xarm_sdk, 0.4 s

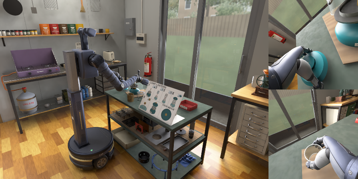R 723 -172 846, 53 50 -68, 68 -73 0, 64, tips 15 8 124, 21 85 126, 4 88 125, -13 87 122, -28 83 109. L 545 61 765, 0 0 -100, -100 -1 0, 96, tips 15 21 118, 21 -109 123, 4 -110 124, -12 -107 121, -28 -103 103. Base. Camera -606 -1650 1503, 57 74 -35, 79 -61 -1
right.set_servo_cartesian([722.7, -171.7, 846.3, -180.0, -46.9, 43.2])
right.set_gripper_position(567)
right.move_thumb(15.2, 7.7, 124.5)
right.move_index(21.1, 85.5, 125.6)
right.move_middle(3.7, 88.1, 125.2)
right.move_ring(-12.6, 87.0, 121.7)
right.move_little(-27.6, 83.5, 109.0)
left.set_servo_cartesian([545.0, 60.6, 764.9, 179.8, 0.1, -89.2])
left.set_gripper_position(850)
left.move_thumb(15.1, 20.7, 118.3)
left.move_index(20.9, -108.9, 122.9)
left.move_middle(4.3, -110.2, 123.7)
left.move_ring(-12.2, -107.0, 121.2)
left.move_little(-28.4, -102.7, 102.6)
base.move(0.0, 0.0, 0.0)

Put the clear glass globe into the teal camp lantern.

right.set_servo_cartesian([718.0, -169.9, 942.4, -180.1, -47.0, 43.3])
right.set_gripper_position(435)
right.move_thumb(15.2, 19.0, 124.2)
right.move_index(20.9, 79.2, 125.6)
right.move_middle(3.8, 83.8, 125.5)
right.move_ring(-12.4, 85.3, 121.7)
left.set_servo_cartesian([544.7, 60.8, 765.5, 179.9, 0.1, -89.2])
left.move_thumb(13.2, 14.2, 120.1)
left.move_index(19.1, -105.7, 123.6)
left.move_middle(5.4, -103.8, 124.7)
left.move_ring(-11.8, -102.7, 122.4)
